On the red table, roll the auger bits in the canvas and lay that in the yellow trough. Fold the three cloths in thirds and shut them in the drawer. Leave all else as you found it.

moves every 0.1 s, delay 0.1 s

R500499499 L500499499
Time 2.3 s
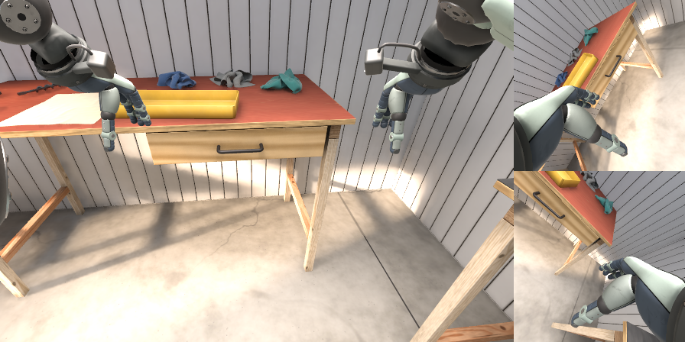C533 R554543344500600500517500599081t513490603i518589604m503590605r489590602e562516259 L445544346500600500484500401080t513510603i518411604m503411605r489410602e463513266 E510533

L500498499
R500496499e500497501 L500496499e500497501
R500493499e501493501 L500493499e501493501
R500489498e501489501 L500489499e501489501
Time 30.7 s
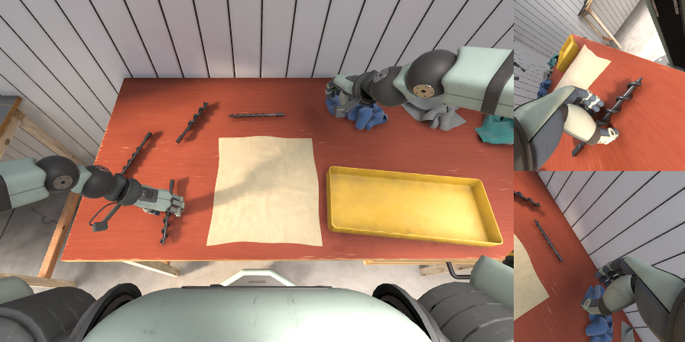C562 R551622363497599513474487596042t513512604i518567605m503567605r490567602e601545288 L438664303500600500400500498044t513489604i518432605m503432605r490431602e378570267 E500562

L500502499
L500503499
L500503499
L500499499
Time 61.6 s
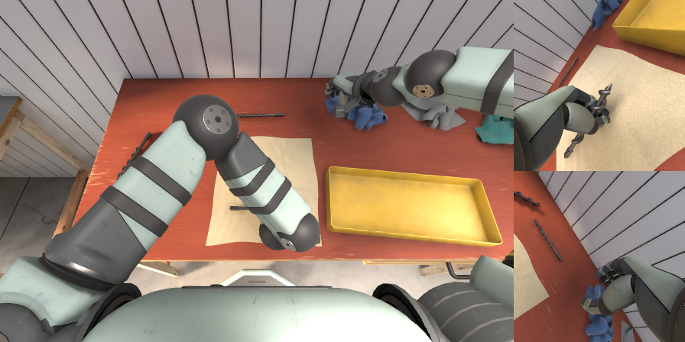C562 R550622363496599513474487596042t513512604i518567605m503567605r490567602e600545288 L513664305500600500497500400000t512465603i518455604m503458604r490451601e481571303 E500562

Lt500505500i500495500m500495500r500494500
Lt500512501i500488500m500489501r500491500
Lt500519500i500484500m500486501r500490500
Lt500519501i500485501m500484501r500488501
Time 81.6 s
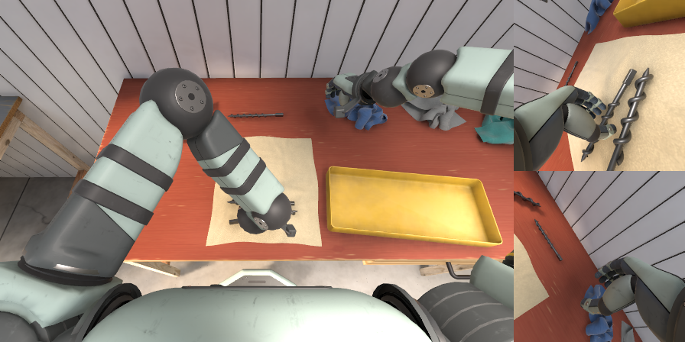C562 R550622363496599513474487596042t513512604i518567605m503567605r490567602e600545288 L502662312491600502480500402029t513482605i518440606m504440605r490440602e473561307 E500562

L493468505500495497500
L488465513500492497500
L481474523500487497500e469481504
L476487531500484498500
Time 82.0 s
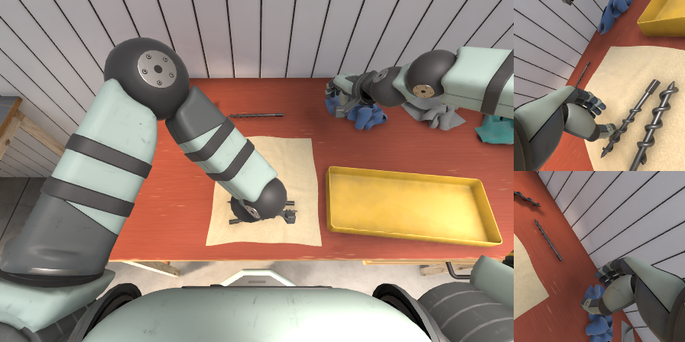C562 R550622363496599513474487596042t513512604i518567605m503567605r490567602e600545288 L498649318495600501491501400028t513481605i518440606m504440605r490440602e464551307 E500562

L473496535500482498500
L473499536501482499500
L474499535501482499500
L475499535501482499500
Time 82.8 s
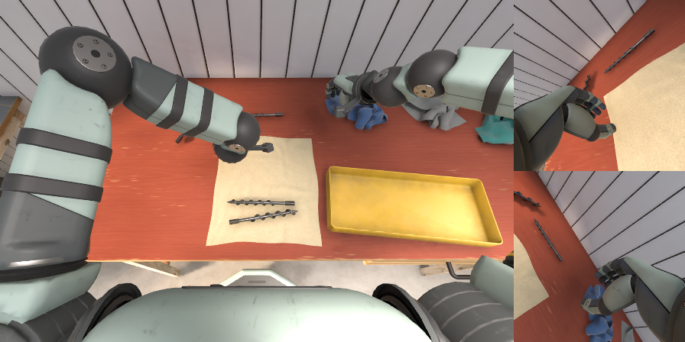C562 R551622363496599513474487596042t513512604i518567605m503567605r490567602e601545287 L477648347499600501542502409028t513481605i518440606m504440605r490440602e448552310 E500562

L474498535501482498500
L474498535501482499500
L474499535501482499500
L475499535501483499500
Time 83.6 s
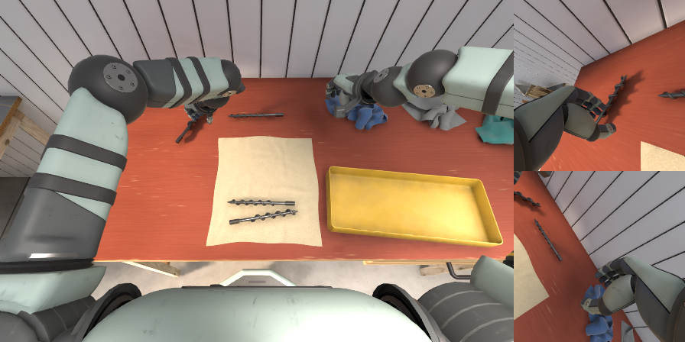C562 R551622363496599513474487596042t513512604i518567605m503567605r490567602e601545287 L456648377501600502581500441028t513481605i518440606m504440605r490440602e452564311 E500562

L480500524501487499500
L486502517502491499500e529535496
L487504511502493499500e525537493
L492501511502495499500e520535492
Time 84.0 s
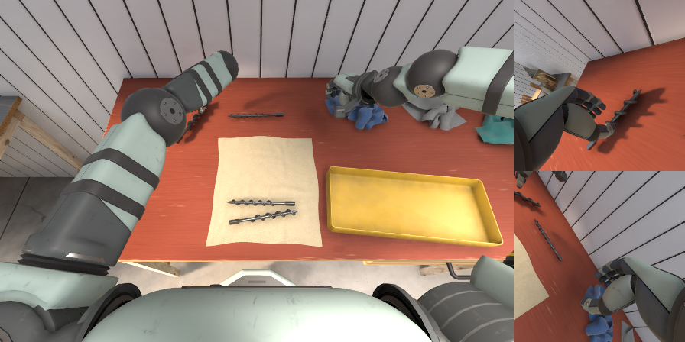C562 R551622363496599513474487596042t513512604i518567605m503567605r490567602e601545287 L450649386502600504589500454028t513481605i518440606m504440605r490440602e463578310 E500562

L495501510502495499500e511525494
L495505505500496500500e502513497
L493513499e498511498
L495512497
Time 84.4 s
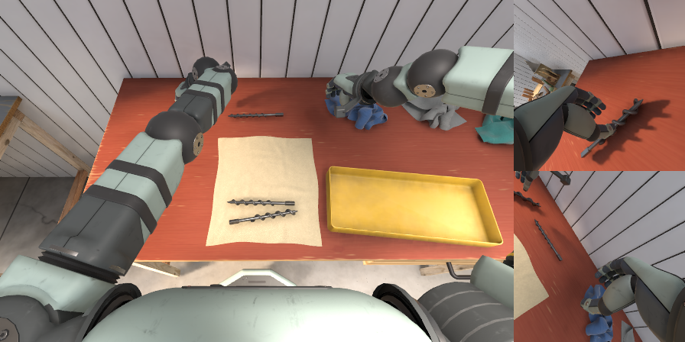C562 R550622363496599513474487596042t513512604i518567605m503567605r490567602e601545287 L449652389503600504591499459028t513481605i518440606m504440605r490440602e465586308 E500562

hold
hold
hold
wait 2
L497498496
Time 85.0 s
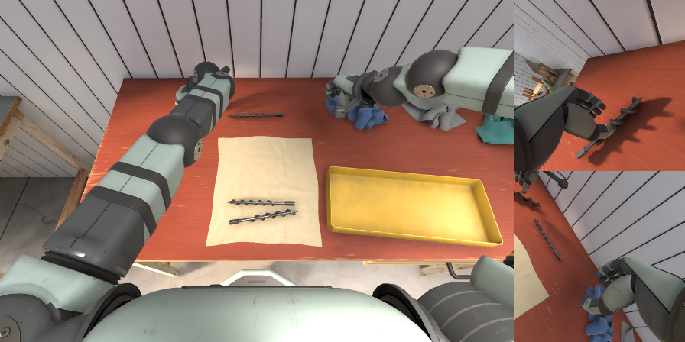C562 R551622363496599513474487596042t513512604i518567605m503567605r490567602e601545287 L449654390503600504591500459028t513481605i518440606m504440605r490440602e465587308 E500562

L497498495
hold
hold
hold
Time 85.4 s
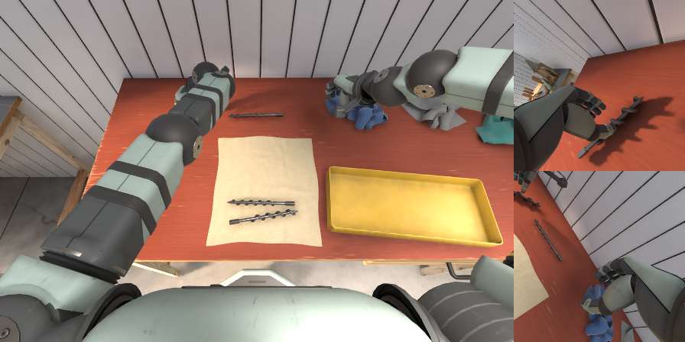C562 R551622363496599513474487596042t513512604i518567605m503567605r490567602e601545287 L448654389502600504591500459028t513481605i518440606m504440605r490440602e465586308 E500562

L498499497t500501500i500499500m500499500r500499500
L498501497t500504500i500495500m500495500r500495500
L498503496t500507500i500493500m500493500r500493500
L498505496500501501500
L498505496
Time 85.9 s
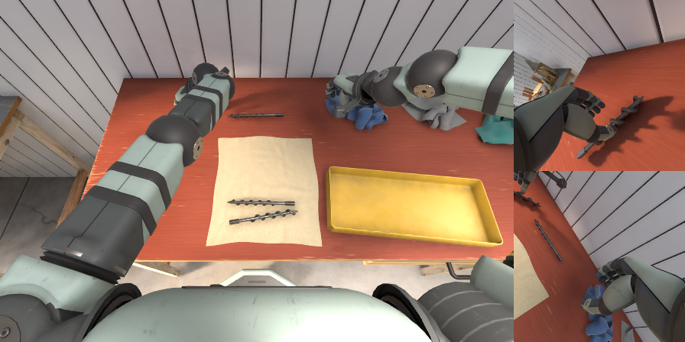C562 R551622363496599513474487596042t513512604i518567605m503567605r490567602e601545287 L448655389502600504591500458039t513486605i518434606m503434605r490434602e465587308 E500562

L499505496
L499505496
L498505496500501500500
L498504496
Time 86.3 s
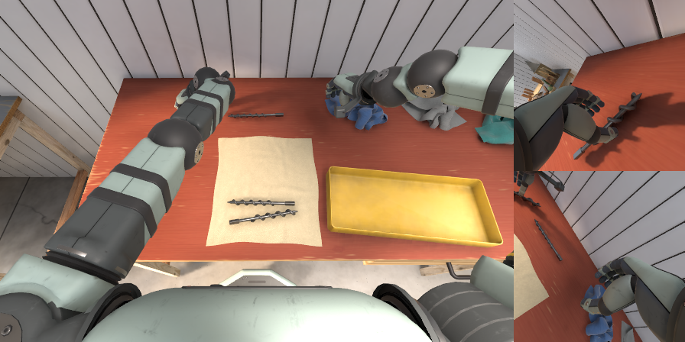C562 R551622363496599513474487596042t513512604i518567605m503567605r490567602e601545287 L448658389501600504590501457042t513488605i518433606m503433605r490433602e465589308 E500562

L498505496
L498505497500501500500
L498505496
L498504496500501500500
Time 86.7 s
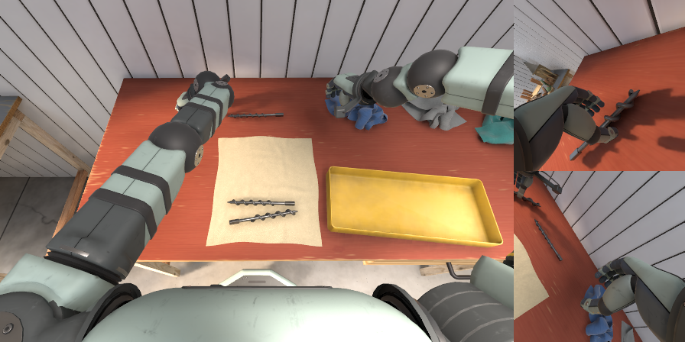C562 R551622363496599513474487596042t513512604i518567605m503567605r490567602e601545287 L448660389501600504590501456042t513488605i518433606m503433605r490433602e465590307 E500562

L498505496
L498504497500501500500
L498503497
L499501497
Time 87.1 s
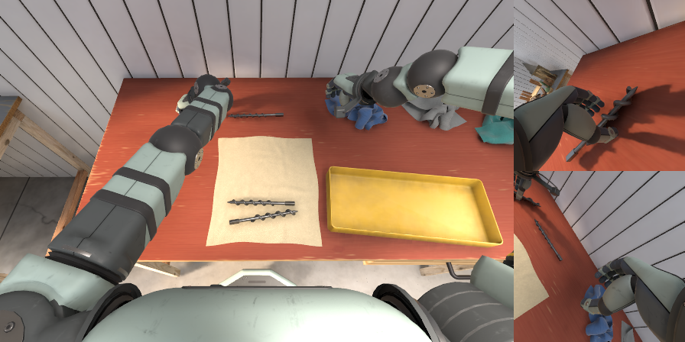C562 R551622363496599513474487596042t513512604i518567605m503567605r490567602e601545287 L448662388501600504589501455042t513488605i518433606m503433605r490433602e464592307 E500562

L499501497
L499501497
L498501497
L498501496
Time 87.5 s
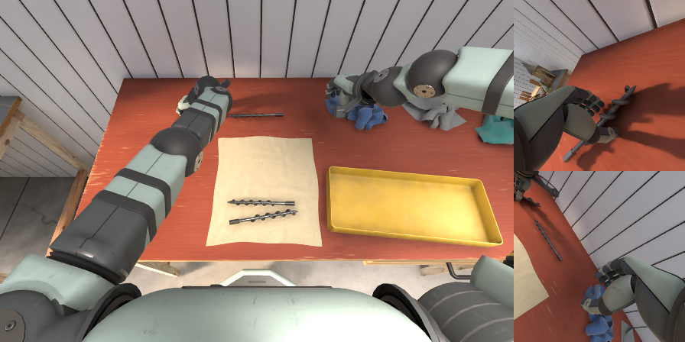C562 R551622363496599513474487596042t513512604i518567605m503567605r490567602e601545287 L448663389501600504589501455042t513488605i518433606m503433605r490433602e464593307 E500562

L498501496
L499501497
L499501497
L499499497
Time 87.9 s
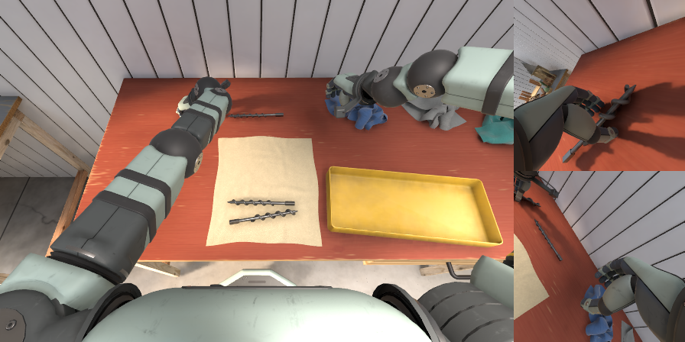C562 R551622363496599513474487596042t513512604i518567605m503567605r490567602e601545287 L447664389501600504590501455042t513488605i518433606m503434605r490433602e464594307 E500562

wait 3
Lm500499500
hold
Lt500497500i500502500m500501500r500501500
Lt500494500i500505500m500505500r500505500
Li500505500
Lt500495500i500506500m500505500r500504500
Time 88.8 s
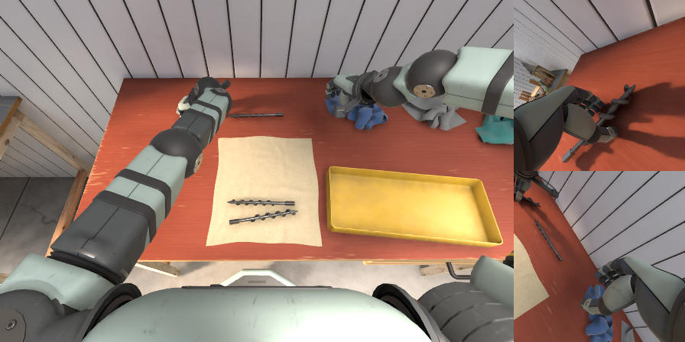C562 R551622363496599513474487596042t513512604i518567605m503567605r490567602e601545287 L448664389501600504589501455037t513485605i518436606m503436605r490436602e464594307 E500562

Lt500495500i500506500m500505501r500504500
Lt500495500i500506500m500505501r500504500
L498499496t500495500i500507500m500505500r500504500
L499499496t500499500i500507500m500506500r500504500
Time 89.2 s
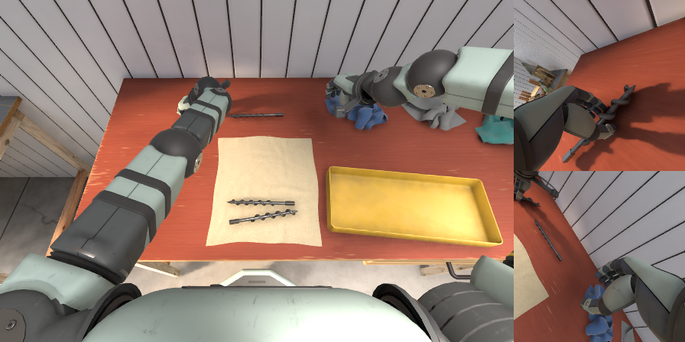C562 R551622363496599513474487596042t513512604i518567605m503567605r490567602e601545287 L447664389501600504589501455026t513481605i518443606m503441606r490441602e464593307 E500562

Li500507500m500506500r500504500
Li500501499m500506499r500504500
Lm500506499r500504500
Lt500496499i500503499m500501499r500505500
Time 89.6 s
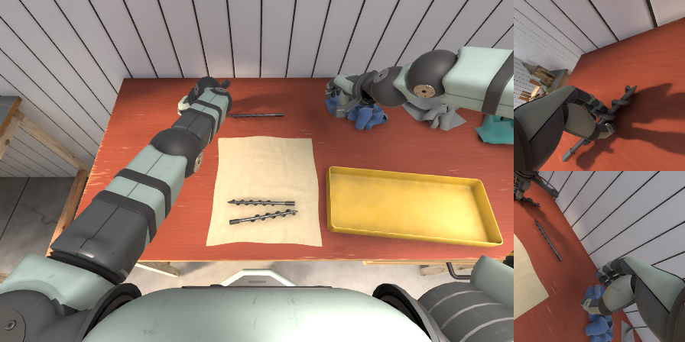C562 R551622363496599513474487596042t513512604i518567605m503567605r490567602e601545287 L448664388501600504589501455021t513482605i518447606m503448605r490445602e464593307 E500562

Lt500490498i499508499m500501500r500507500
Lt501483496i499511498m500503499r500503500
Lt501479494i499512496m500505498r500502499
Lr500503499
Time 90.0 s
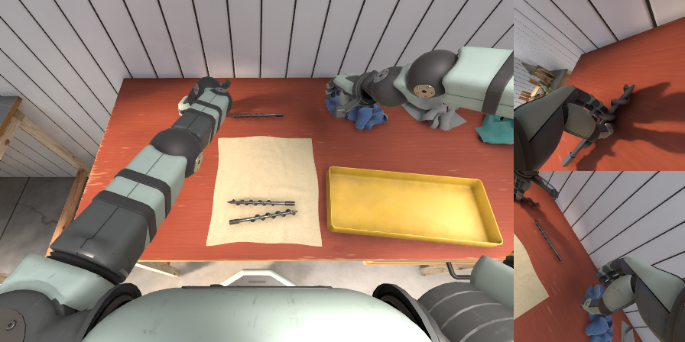C562 R551622363496599513474487596042t513512604i518567605m503567605r490567602e601545287 L448664388501600504589501455018t513479605i517449606m503449605r490449603e464593307 E500562

Li500512496m500504499
Lt501492498r500504499
Lt501494499m500501500r500504498
Lt501493498i499510496m500502499
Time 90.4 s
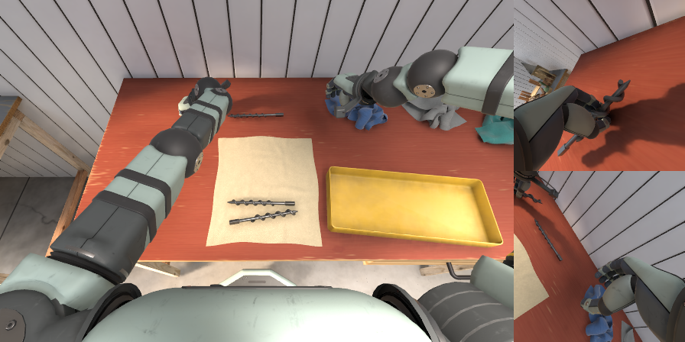C562 R551622363496599513474487596042t513512604i518567605m503567605r490567602e601545287 L448664388501600504589500455003t513469602i518454605m503453604r490451602e464593306 E500562

Lt501491497r500503499
Lr500501500
hold
hold
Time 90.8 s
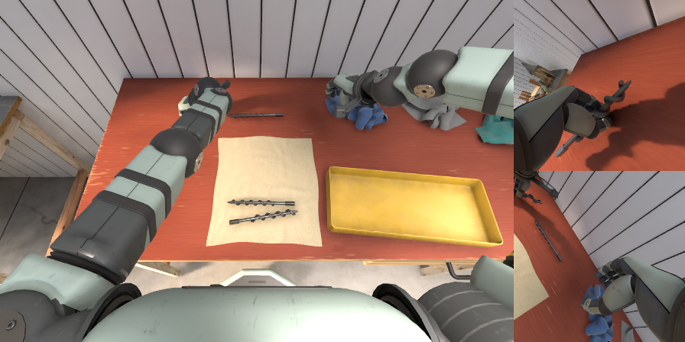C562 R551622363496599513474487596042t513512604i518567605m503567605r490567602e601545287 L448664388501600504589501455002t513469602i518455604m503455603r489452602e464593306 E500562

L499497496t501491498r501503499
hold
L500498497
hold
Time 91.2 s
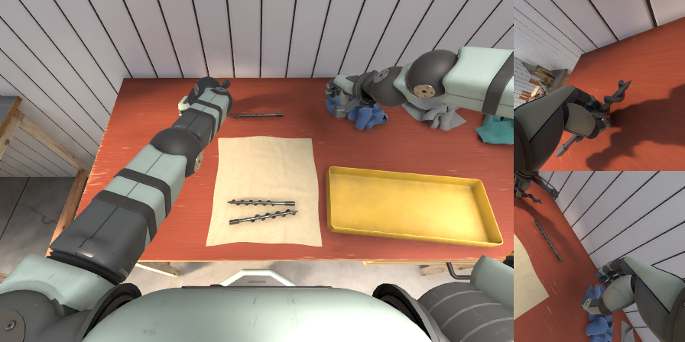C562 R551622363496599513474487596042t513512604i518567605m503567605r490567602e601545287 L448664388501600504589501455003t512470603i518455604m503455603r490452601e464593306 E500562

hold
L498495496
L498492495
L498489496
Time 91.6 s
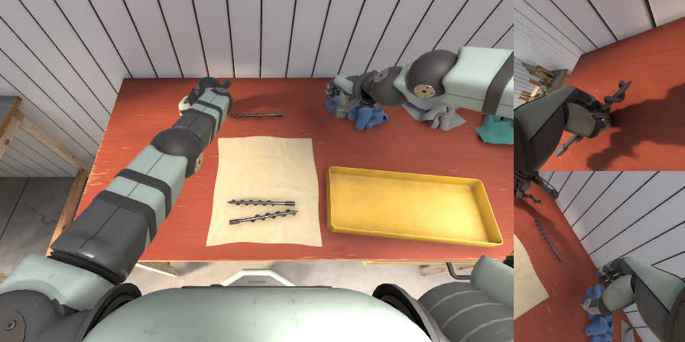C562 R551622363496599513474487596042t513512604i518567605m503567605r490567602e601545287 L448663388501600504589500455003t512470603i518455604m503455603r490452601e464592307 E500562

L499488496
L499486495
L498486495
L498487495
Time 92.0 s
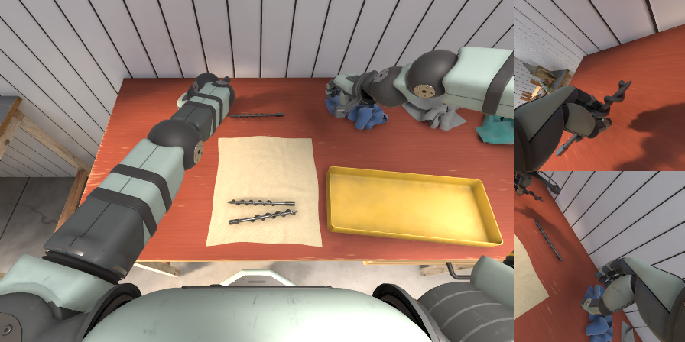C562 R551622363496599513474487596042t513512604i518567605m503567605r490567602e601545287 L448659388501600504589501455003t512470603i518455604m503455603r490452601e465586308 E500562

L499489495499500500500
L499491496
L499493496
hold
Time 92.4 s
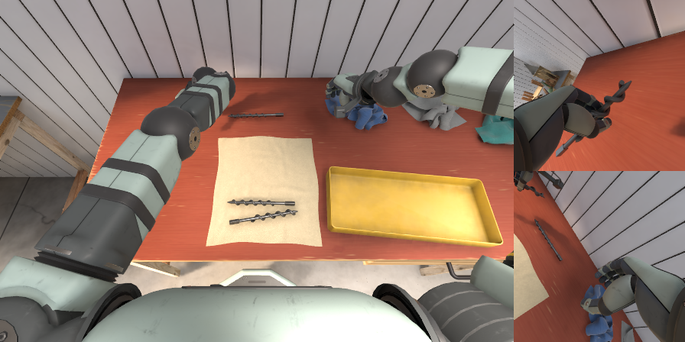C562 R551622363496599513474487596042t513512604i518567605m503567605r490567602e601545287 L448655387501600503589500455003t512470603i518455604m503455603r490452601e465582309 E500562

hold
hold
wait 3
L498499497
hold
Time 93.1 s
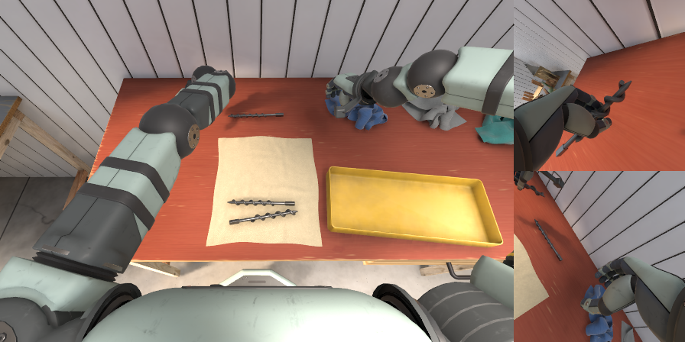C562 R551622363496599513474487596042t513512604i518567605m503567605r490567602e601545287 L448655387501600503589500455003t512470603i518455604m503455603r490452601e465581309 E500562

hold
hold
L501497491500503500500
L505495484499506500500t502491497i499510496
L511492478499510501500
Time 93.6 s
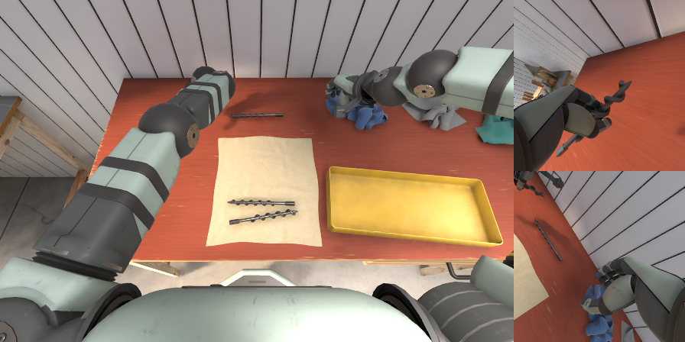C562 R551622363496599513474487596042t513512604i518567605m503567605r490567602e601545287 L448655385501600502588500453003t512470603i518455604m503455603r490452601e462574310 E500562

L515492473499512501500e488462502
L518493472499512500500e488469500
L520496473499512500500
L521499475499511500500
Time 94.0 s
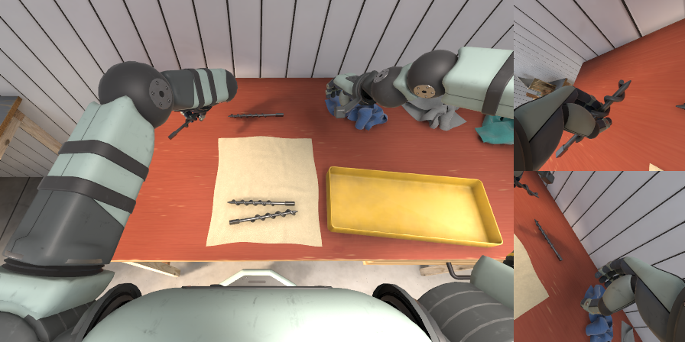C562 R551622363496599513474487596042t513512604i518567605m503567605r490567602e601545287 L455652376501600501580500439002t513470603i518455604m503455603r490452601e458560310 E500562

L522499476499511500500
L522499476500510500500t501492498r500503499
L522499475500510500500
L521499476500510500500
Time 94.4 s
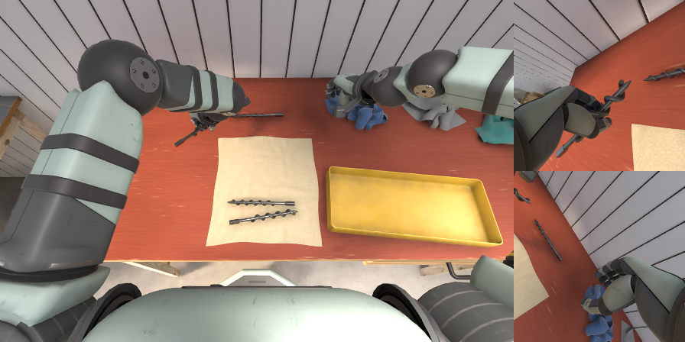C562 R551622363496599513474487596042t513512604i518567605m503567605r490567602e601545287 L465652366500600501569500428003t513470603i518455604m503455603r490453601e459553309 E500562

L522499476499511500500
L521500476499511500500
L521500476500511500500
L521500477500510500500
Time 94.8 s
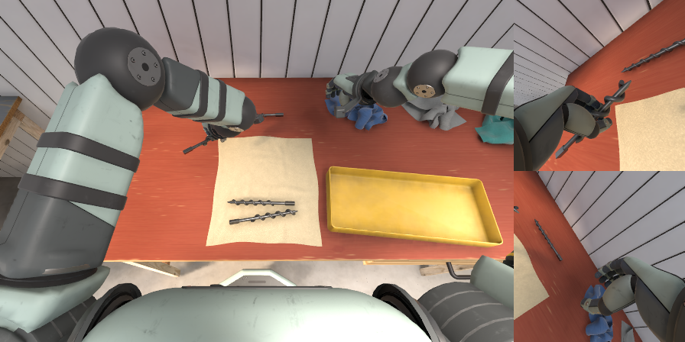C562 R551622363496599513474487596042t513512604i518567605m503567605r490567602e601545287 L474652357500600500557500418003t513471603i518455604m503455603r490453601e462549307 E500562

L522499477500510500500
L522499476500510500500
L521499476500511500500
L522499476500511499500e503502500
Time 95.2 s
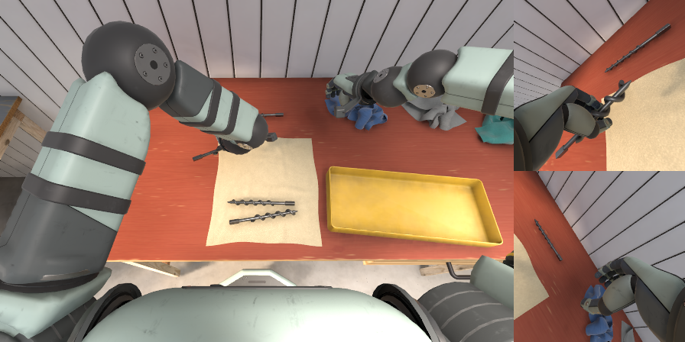C562 R551622363496599513474487596042t513512604i518567605m503567605r490567602e601545287 L483652347500600500544500410003t513471603i518455604m503455603r490453601e467547305 E500562

L522499477500511499500e502505501
L521500477500510500500e503506501
L521500477500510500500e504508501
L521499476500510500500e503509502
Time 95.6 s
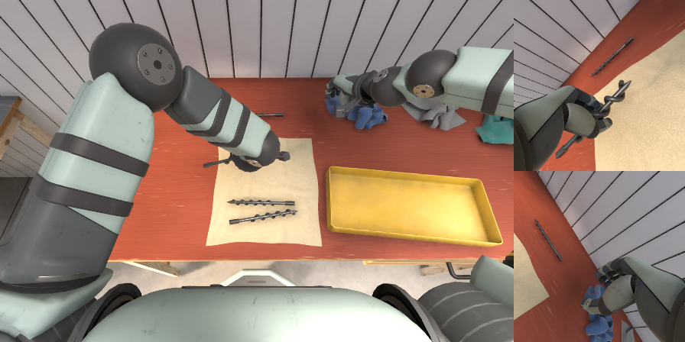C562 R550622363497599513474487596042t513512604i518567605m503567605r490567602e601545287 L493652338500600500530500405003t513471603i518455604m503455603r490453601e468549305 E500562

L521499476500511500500e501510503
L522499476500511500500e506509501
L521501477500511500500e508510500
L521505478500510500500e508515501
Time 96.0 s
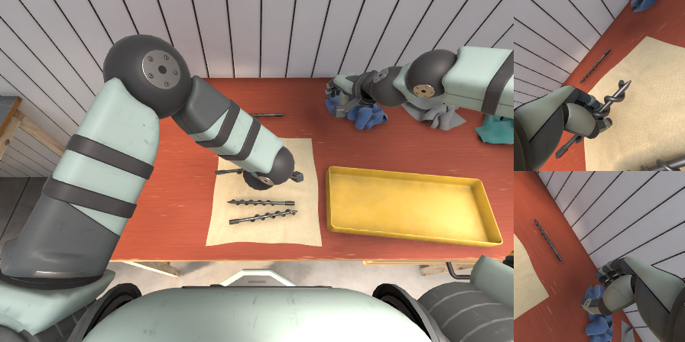C562 R550622363496599513474487596042t513512604i518567605m503567605r490567602e601545287 L502653329500600500515500401003t513471603i518455604m503455603r490453601e470553306 E500562

L519511478500509500500
L513516483500507499500
L507519488500506499500e505520502
L503517493e499521504
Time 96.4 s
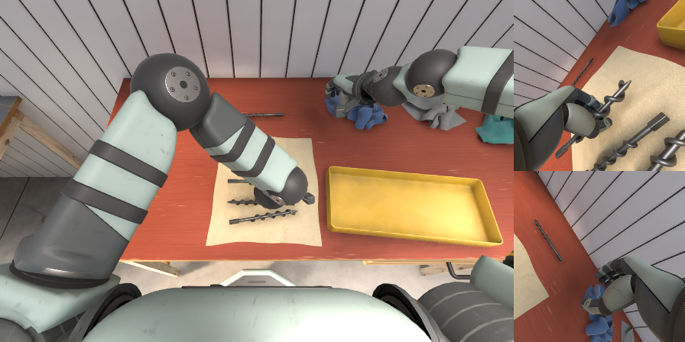C562 R550622363496599513474487596042t513512604i518567605m503567605r490567602e600545288 L509658322500600500503500400003t513471603i518455604m503455603r490453601e474560306 E500562

L501513495500502500500e498520504
L500506497
hold
hold
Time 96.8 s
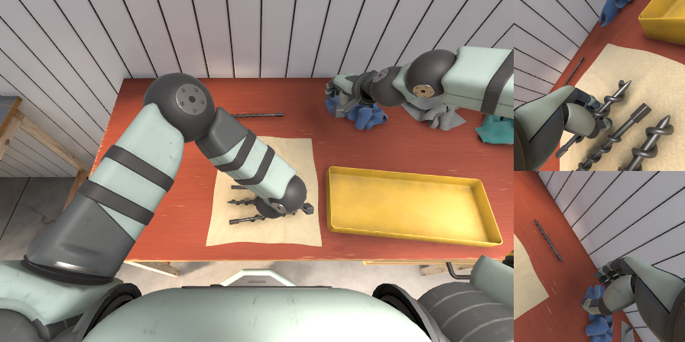C562 R550622363496599513474487596042t513512604i518567605m503567605r490567602e600545287 L510663320500600500500500400003t513471603i518455604m503455603r490453601e473565307 E500562

L499499499
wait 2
L499499500
L499500501
hold
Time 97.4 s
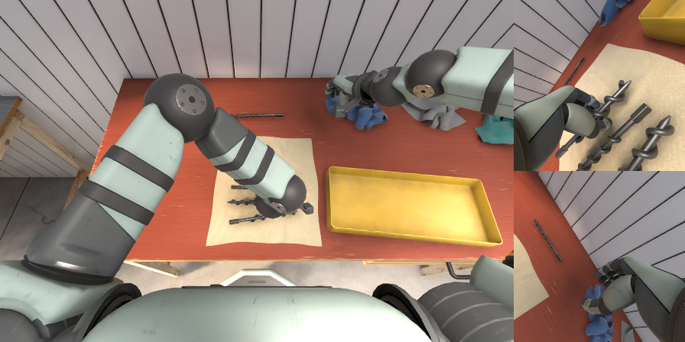C562 R550622363496599513474487596042t513512604i518567605m503567605r490567602e600545288 L510663320500600500500500400003t513471603i518455604m503455603r490453601e473565307 E500562

hold
hold
Lt500494498i499507497
Lt500499500i500502500r500501500
Lt500501500i500499500r500499500
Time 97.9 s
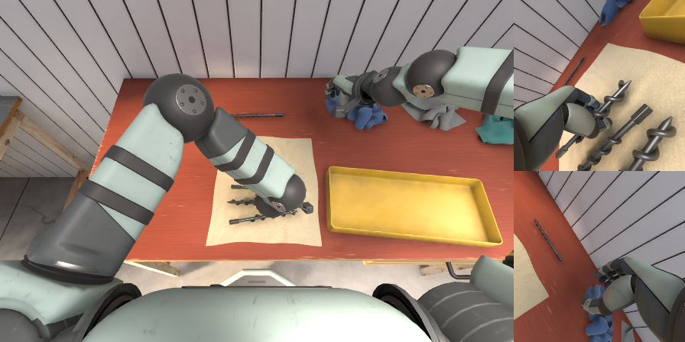C562 R550622363496599513474487596042t513512604i518567605m503567605r490567602e600545288 L510663321500600500500500400004t513472603i517455604m503455603r490453601e473565307 E500562

Lm500499500
Lt500500499i500500499m500498500r500498500
Lt500501500i500499500
Lt500503500i500497500m500496500r500496500
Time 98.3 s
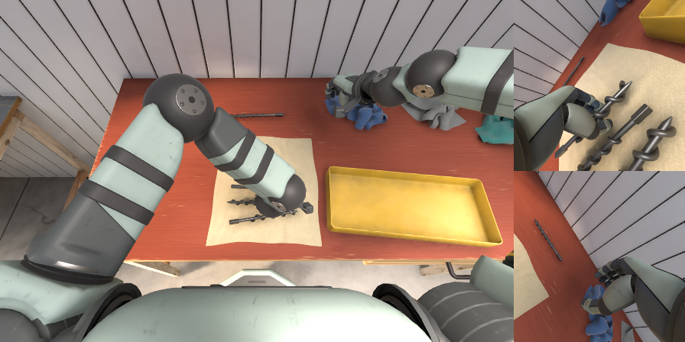C562 R550622363496599513474487596042t513512604i518567605m503567605r490567602e600545288 L510663321500600500500500400007t513473603i518453604m503453603r490451602e473565307 E500562

Lt500509501i500488500m500490501r500491500
Lt500514501i500482500m500487502r500490500
Lt500515500i500487500m500485501r500489500
Lt500511500m500488501
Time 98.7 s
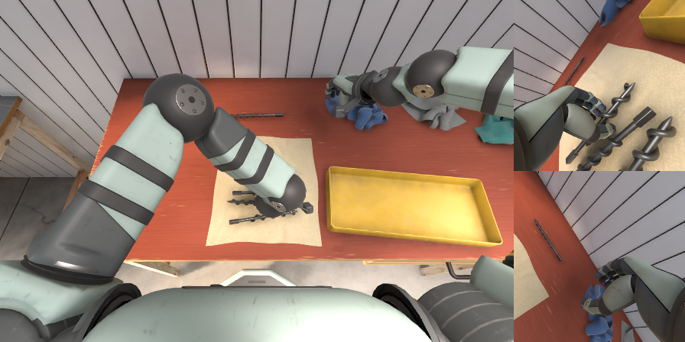C562 R550622363496599513474487596042t513512604i518567605m503567605r490567602e600545288 L510663321500600500500500400034t513485604i518438605m503440605r490441602e473565307 E500562

Lt500505500i500500501m500495500
Lt500499501m500501501
Lt500496500m500503500
Lt500496500
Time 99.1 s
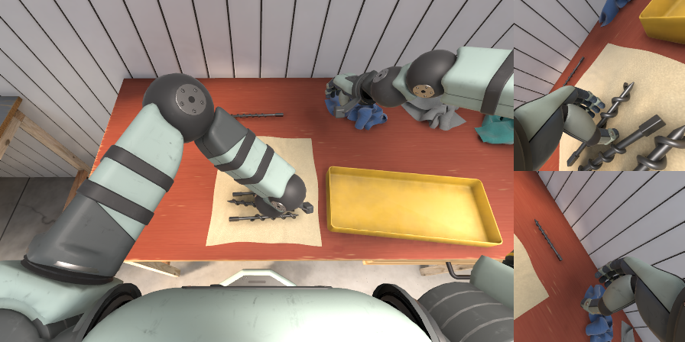C562 R550622363496599513474487596042t513512604i518567605m503567605r490567602e600545288 L510663321500600500500500400039t513489605i518437606m503436605r490437602e473565307 E500562

Lt500497500
Lt500497500r500500501
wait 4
R493501504500501500500t500502500i500498500m500498500r500497500 L499489499
R486503510500502500500t500501500i500499500m500500501r500496500 L498477499
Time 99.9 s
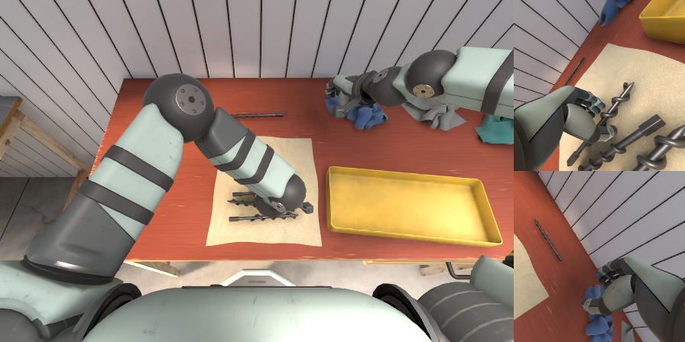C562 R550622363496599513474487596042t513512604i518567605m503567605r490567602e599545288 L510663321500600500500500400035t513485604i518437606m503437605r490437603e473564307 E500562

R479506516500504500500t501512499i500494500m500497500 L493466499500501500500
R475508520499505500500t500501500i500499500m500499500r500499500 L488460499500503500500
R471509521499505500500t500503500i500498500m500498499r500499500 L476463497500506500500
R470510519500504500500t499497500m500498500 L466471495500509500500e456475503
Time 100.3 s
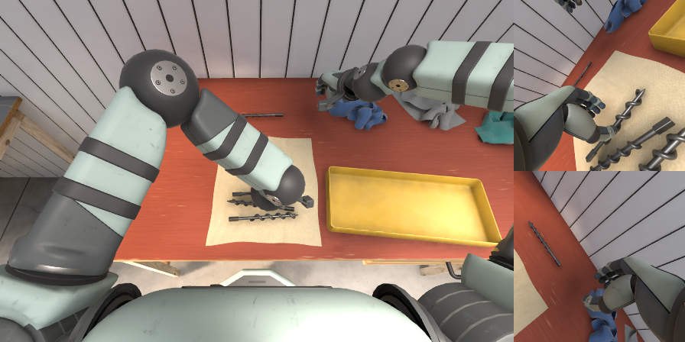C562 R542625371497599512480488597034t513518604i518563605m503565605r490564602e588546298 L507649321500600500497500400035t513485604i518437606m503437605r490437603e465551307 E500562

R470512516500504499500i500499500 L458479494500512500500e445482503
R470513513499504499500 L456485494500513500500e438487501
R469514511499503500500 L454487493500513500500e429491496
R469515509500503500500 L454487493500513500500e420495488
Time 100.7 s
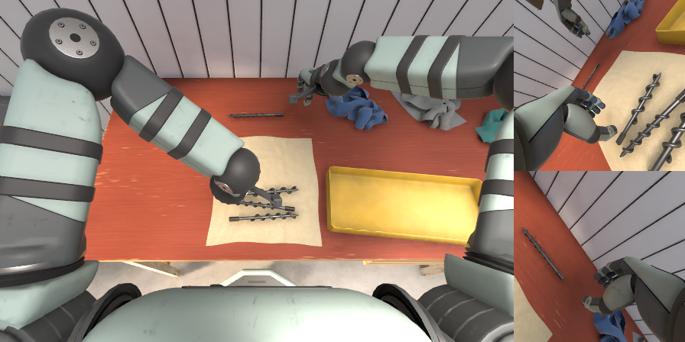C562 R530631378499599511486489598034t513516604i518563605m504563605r490563602e574550305 L490641318500600500480500402035t513485604i518437606m503437605r490437603e441544307 E500562

R469516509500503500500 L454487493500513500500e411503478
R469515509499503500500 L455487494500513500500e407512466
R470515508499503500500 L455487494500513501500e408518453
R470514508499503500500 L457488495500513500500e414529442
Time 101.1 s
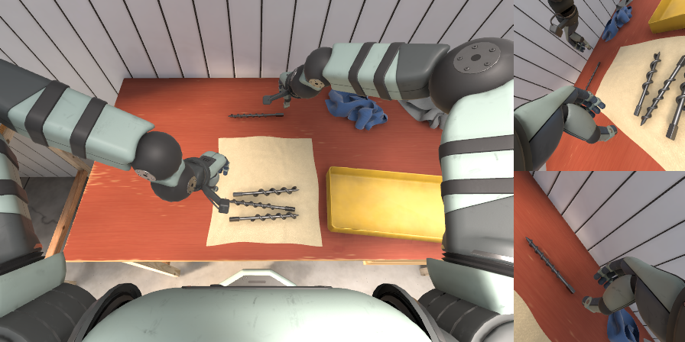C562 R518637383499600510490490599035t512516604i518563605m504563605r490563602e561557310 L472635316500600500462500407035t513485604i518437606m503437605r490437603e404547293 E500562

R472515508499503500500 L458488495500513500500e424544434
R472515508500503500500 L457487494500513500500e439545429
R472516508500503500500 L455487493501513501500e458535430
R472516509499503500500 L456487493501513501500
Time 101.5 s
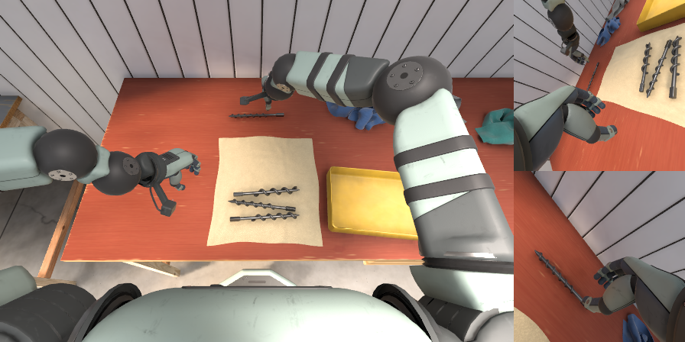C562 R506644387500600508494492599035t512516604i518563605m504563605r490563602e546566311 L455631314501600500446500416035t513485604i518437606m503437605r490437603e379563265 E500562

R476518507499502500500 L459488494500512501500
R480518506500502500500 L463488495500511501500
R489516504 L470491496500509501500
R496514500 L478493496500507500500
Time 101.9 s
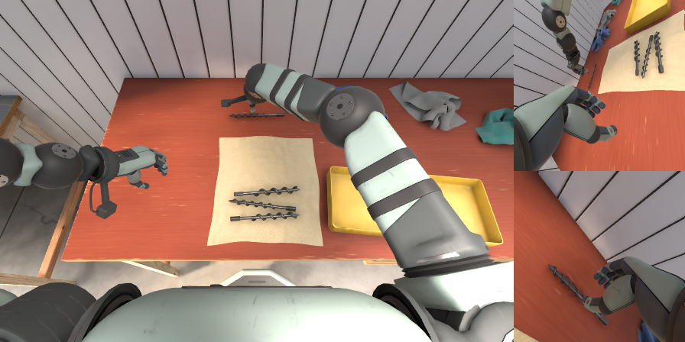C562 R496651390500600507497493600035t512516604i518563605m504563605r490563602e531578308 L438626312500600500433500426035t513485604i518437606m503437605r490437603e374571246 E500562

R501508499 L488496497500504500500
hold
L501499499
R502499498
